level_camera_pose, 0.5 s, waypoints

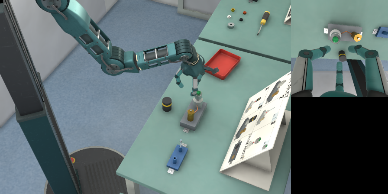R 136 1124 1051, -6 100 -6, -77 -8 -63, 55, tips 0 -36 152, 31 18 152, -31 18 152. Base. Camera 1272, -4 75 67, 100 5 0
R534781513494600494423492437055t500500500i500500500m500500500 B500500500

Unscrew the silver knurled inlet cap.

R544781512480598495405479477056t500501500
